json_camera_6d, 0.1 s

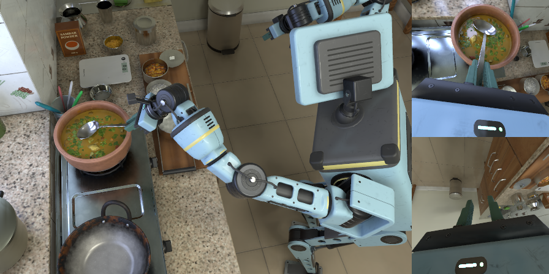R 253 -404 1630, -37 8 93, -81 47 -36, 33. L -234 -37 1269, -69 34 64, 13 -81 57, 14. Base. Camera 2157, 3 -57 -82
{"right": {"position": [0.253, -0.404, 1.630], "rotation": [0.465, 0.879, 0.108, -0.807, 0.470, -0.358], "gripper": 0.033}, "left": {"position": [-0.234, -0.037, 1.269], "rotation": [-0.717, -0.473, -0.512, 0.128, -0.811, 0.571], "gripper": 0.014}, "base": [0.000, 0.000, 0.000]}

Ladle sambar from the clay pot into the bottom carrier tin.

{"right": {"position": [0.253, -0.404, 1.630], "rotation": [0.465, 0.879, 0.109, -0.807, 0.471, -0.358], "gripper": 0.033}, "left": {"position": [-0.235, -0.037, 1.269], "rotation": [-0.732, -0.425, -0.532, 0.112, -0.845, 0.522], "gripper": 0.000}, "base": [0.000, 0.000, 0.000]}
